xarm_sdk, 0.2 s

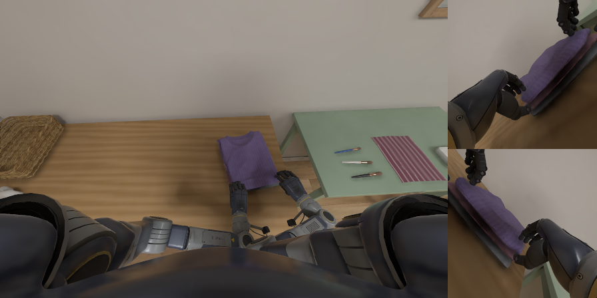R 363 -279 872, 62 15 -77, 64 47 61, 35, tips 15 22 124, 21 72 125, 4 72 125, -13 72 122, -28 75 109. L 313 -67 871, 63 14 -77, -78 13 -61, 34, tips 15 -22 125, 21 -71 125, 4 -72 125, -13 -72 122, -28 -74 109. Base. Head 0 58. Camera 101 -1 1593, 53 0 -85, 0 -100 0
right.set_servo_cartesian([363.0, -279.2, 871.7, 141.8, 11.3, 117.4])
right.set_gripper_position(306)
right.move_thumb(15.2, 22.1, 124.3)
right.move_index(21.0, 71.6, 125.3)
right.move_middle(4.2, 71.7, 125.0)
right.move_ring(-13.0, 72.1, 121.6)
right.move_little(-27.7, 74.5, 109.1)
left.set_servo_cartesian([312.6, -67.4, 870.7, -141.5, 11.3, -90.8])
left.set_gripper_position(304)
left.move_thumb(14.6, -22.2, 124.5)
left.move_index(21.1, -71.4, 125.1)
left.move_middle(4.1, -71.7, 125.3)
left.move_ring(-12.6, -72.1, 121.7)
left.move_little(-28.0, -74.2, 109.2)
base.move(0.0, 0.0, 0.0)
head.move(0.1, 58.0)

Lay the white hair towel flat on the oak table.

right.set_servo_cartesian([361.0, -284.7, 887.0, 141.7, 11.3, 117.4])
right.set_gripper_position(367)
right.move_thumb(15.2, 18.1, 124.3)
right.move_index(21.0, 75.6, 125.3)
right.move_middle(4.2, 75.7, 125.0)
right.move_ring(-13.0, 76.1, 121.6)
right.move_little(-27.7, 77.5, 109.1)
left.set_servo_cartesian([308.7, -61.9, 885.2, -141.4, 11.3, -90.8])
left.set_gripper_position(352)
left.move_thumb(14.6, -19.2, 124.5)
left.move_index(21.1, -74.4, 125.1)
left.move_middle(4.1, -74.7, 125.3)
left.move_ring(-12.6, -75.1, 121.7)
left.move_little(-27.0, -77.2, 109.2)
base.move(0.1, -0.1, 0.0)
